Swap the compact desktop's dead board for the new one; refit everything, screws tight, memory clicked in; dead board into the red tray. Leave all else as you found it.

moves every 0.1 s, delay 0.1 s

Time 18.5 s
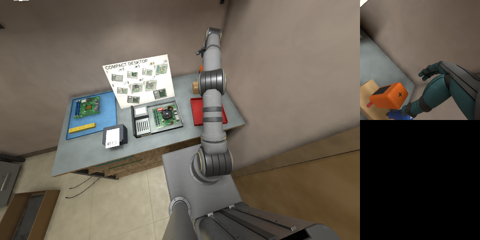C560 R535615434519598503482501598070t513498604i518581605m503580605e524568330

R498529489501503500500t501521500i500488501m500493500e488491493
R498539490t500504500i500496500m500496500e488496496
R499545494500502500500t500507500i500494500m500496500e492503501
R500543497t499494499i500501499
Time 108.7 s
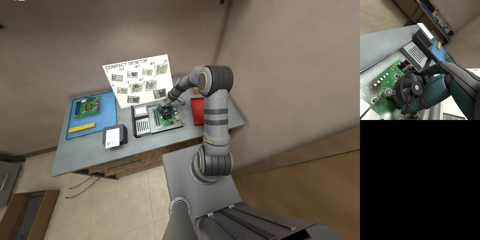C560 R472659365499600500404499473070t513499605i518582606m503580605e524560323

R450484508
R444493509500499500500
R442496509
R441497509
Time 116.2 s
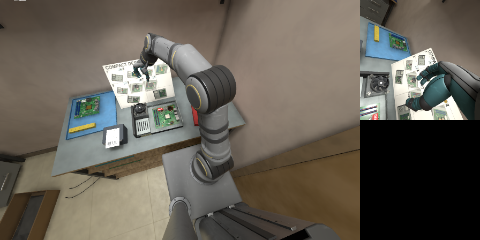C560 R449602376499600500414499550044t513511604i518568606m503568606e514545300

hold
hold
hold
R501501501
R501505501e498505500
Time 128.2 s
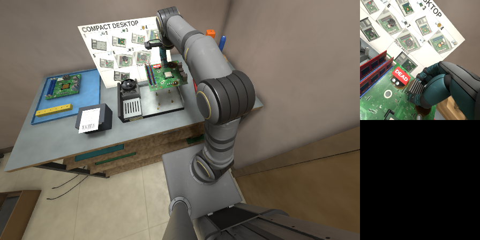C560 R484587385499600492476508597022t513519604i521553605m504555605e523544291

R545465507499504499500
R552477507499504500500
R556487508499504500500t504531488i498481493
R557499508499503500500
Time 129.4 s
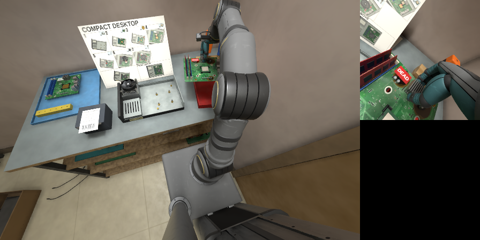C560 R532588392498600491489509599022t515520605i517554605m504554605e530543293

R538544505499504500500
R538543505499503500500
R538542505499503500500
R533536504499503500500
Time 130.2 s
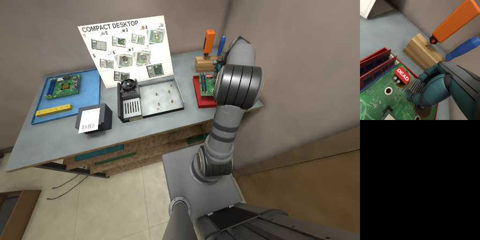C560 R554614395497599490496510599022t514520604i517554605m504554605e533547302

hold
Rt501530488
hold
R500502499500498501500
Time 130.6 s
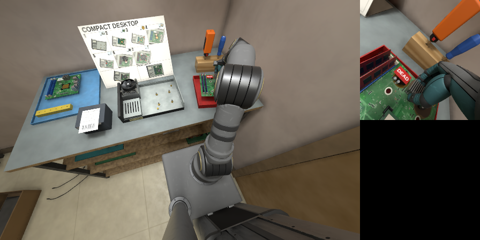C560 R554615395497599490496510599022t514520604i517554605m504554605e533547303

R500507499501495501500
R500514499501493502500
R500520499501493501500
R500520499501495501500
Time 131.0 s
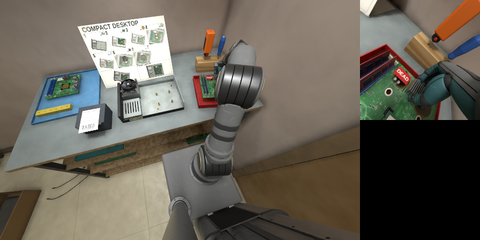C560 R554617395497600491491509599022t513520604i517554605m504555605e534547303

R500517499
R500512499
hold
R500502500
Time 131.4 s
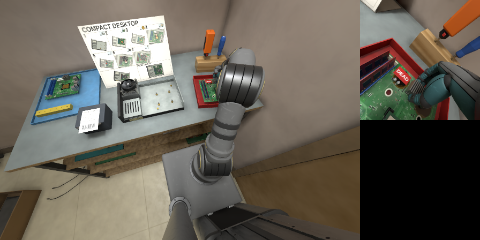C560 R554624394496600492487507599022t513520604i517554605m504555605e535548304

R500499500499500500500
hold
hold
hold
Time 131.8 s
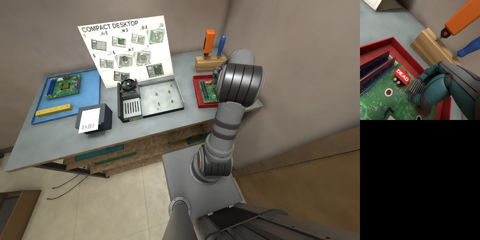C560 R554624394496600492487507599022t513520604i517554605m504555605e535548305

hold
R500501500
R500502500
R500503500
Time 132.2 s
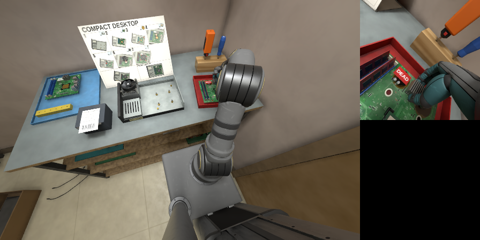C560 R554624394496600492487507599022t513520604i517554605m504555605e535548305

R501503500
R501503500
R500503500
R500503500e497501503
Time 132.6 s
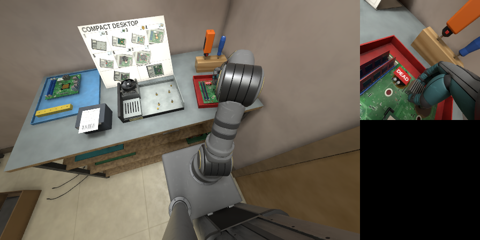C560 R554626394496600492487507599022t513520604i517554605m504555605e535548305

R500503500
R500503500
R500503500
hold
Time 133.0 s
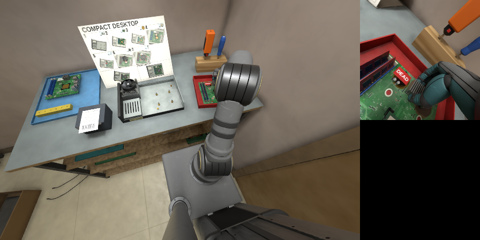C560 R554627394496600492487507599022t513520604i517554605m504555605e535549306

hold
hold
R500499500
hold
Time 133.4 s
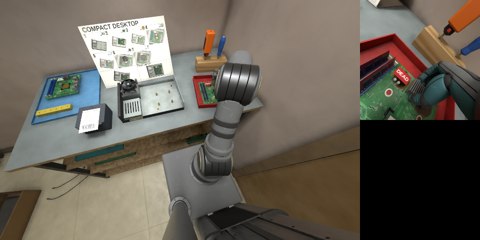C560 R554627395496600492487507599022t513520604i517554605m504555605e535549306

hold
hold
hold
hold
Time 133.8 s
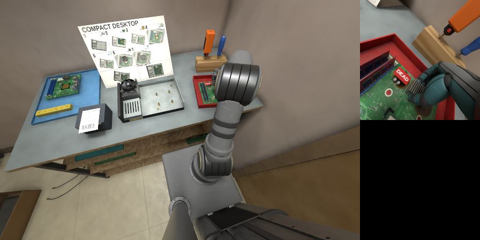C560 R554627394496600492487507599022t513520604i517554605m504555605e535549306

hold
hold
R500500500500500500500t501522493i500487496m500495499
Rt500507499i500496499m500498500
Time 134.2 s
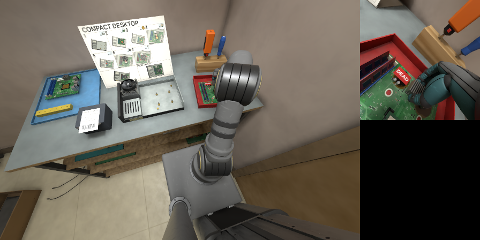C560 R554627394496600492487507599022t513520604i517554605m504555605e535549306

Rt500499500i500501500m500501500
Rt500499500i500501500m500501500
Rt500499500i500502500m500502500
Rt500498500i500502500m500503500
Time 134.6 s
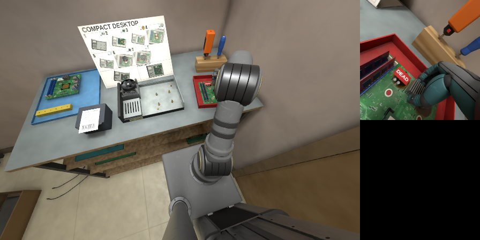C560 R554627394496600492487507599026t513518605i517556606m504556605e535548306

Rt500495500i500507500m500507500
Ri500507500m500509500
Rt500498500m500509500
Rt500501500m500507500
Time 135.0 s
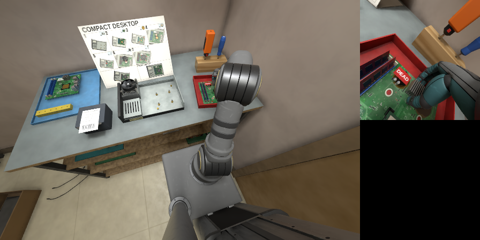C560 R554627394496600492487507599035t512514605i517561606m504561605e535548306

Ri500502500
Ri501501499
Rm500501501
Ri500499500m500497500
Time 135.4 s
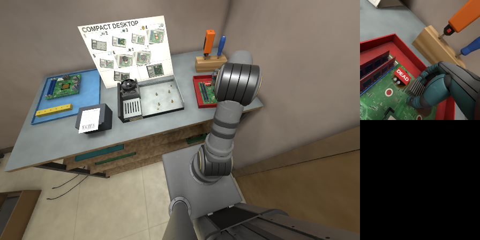C560 R554627394496600492487507599039t513515605i518564605m504567605e535549306

Rm500496500
hold
Rm500497500
Rm500497500
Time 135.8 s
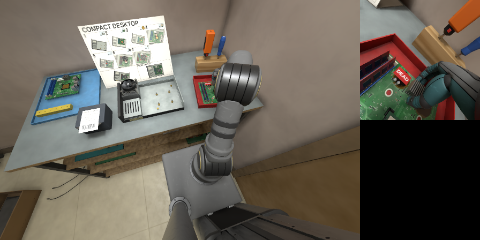C560 R554627394496600492487507599037t513515605i518564605m504566605e535549306

hold
Rm500496500
Rm500496499
hold
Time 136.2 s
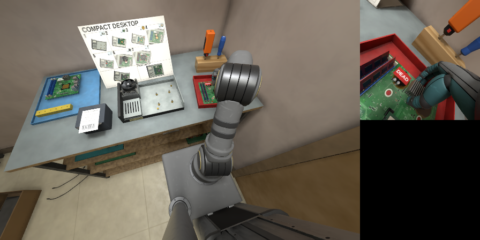C560 R554627394496600492487507599037t513515605i518564605m504565606e535549306

Rm500495499
R500498500
R501488500
R502477500500498500500t500503500i500497500m500498499
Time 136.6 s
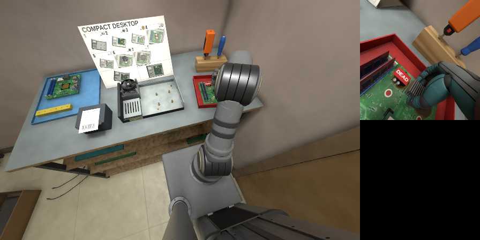C560 R554627394496600492487507599037t513515605i518564605m504565606e535549306

R506473502501492500500t500506500i500495500m500501500
R510477503502484500500i500495500m500503500
R513486504502479500500t500505500i500494500
R515493505503476500500t500505500i500494500
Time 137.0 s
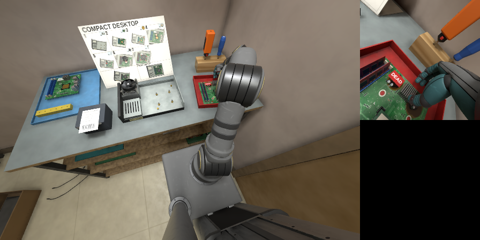C560 R556620395497600493479507598029t513519605i518559605m504563605e536548305

R515498505503476500500t500504499i500497499m500499500
R516500505503476500500t501516495i500490497m500493499
R516500504503476500500t500502500i500499500m500496500
R516501504503476500500m500496501
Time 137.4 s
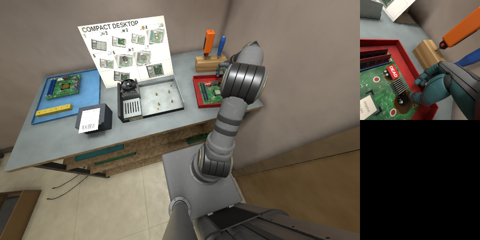C560 R561618396499600495453504588019t513526604i518553604m504562605e541551310

R516500504503476500500m500496501
R515501504503477500500
R513500503502480500500t500504499i500498499m500498499
R510500503502484500500t500499500i500501500m500497500
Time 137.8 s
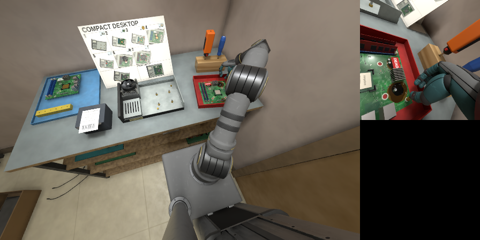C560 R566618398500600498431501572017t513525605i518553605m504557606e547557316

R506500502t500499500i500501500
hold
R501500500
hold
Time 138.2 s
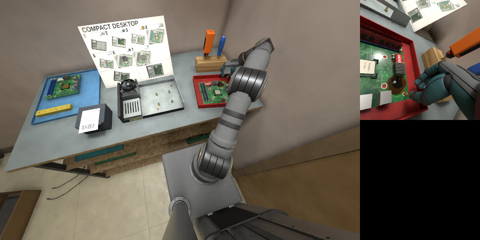C560 R568618399500600500421500562016t513525604i518554605m504554606e550561319

hold
R500506500
R500512499
R500518498
R500520498
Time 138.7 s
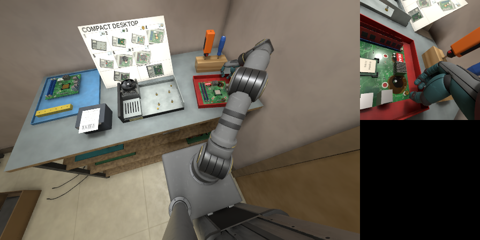C560 R569620399500600500421500562016t513525604i518554605m504554606e550561319

R500517499
R500512500
R500507500
R500503500
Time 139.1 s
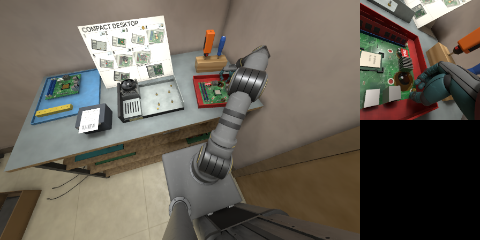C560 R569626398500600500421500562016t513525604i518554605m504554606e551562320

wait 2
R500500500
R500501500
R500502500
R499503500
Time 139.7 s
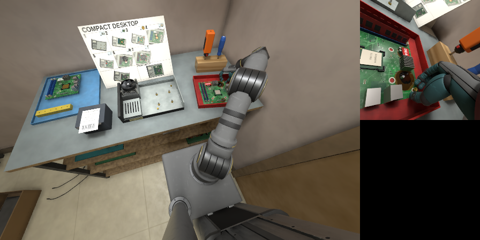C560 R569627398500600500421500562016t513525604i518554605m504554606e551562320

hold
hold
hold
hold
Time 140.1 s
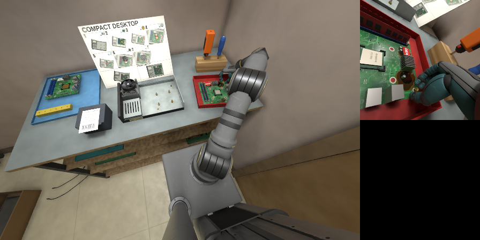C560 R569628398500600500421500562016t513525604i518554605m504554605e551562320

R500500501
hold
hold
hold
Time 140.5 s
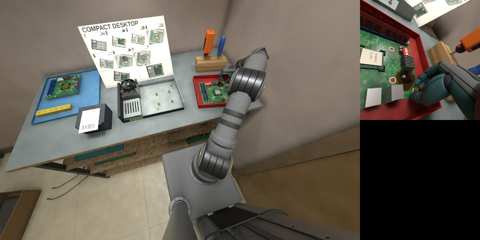C560 R569628398500600500421500562016t513525604i518554605m504554605e551562320

R500499500
Rt500502500i500499500m500498500
Rt500505500i500496500m500495500
Rm500494500
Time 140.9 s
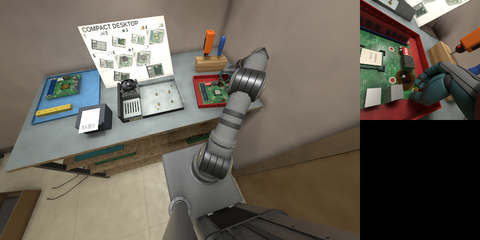C560 R569627398500600500421500562016t513525604i518554605m504553606e551562320

Rt500505500i500496500m500494500
Rt500505500i500496500m500494500
Ri500496500m500494500
Rt499500500i500495500m500499499
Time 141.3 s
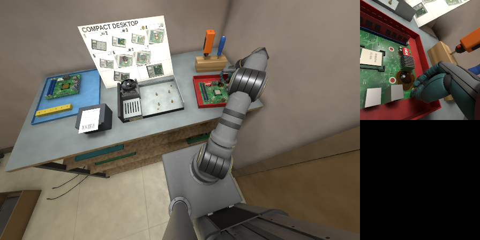C560 R569627398500600500421500562005t513530605i518549605m504547606e551562320

Rt500502499i500499500m500498499
Rt500506498i500498499m500498499
Ri500499499
hold
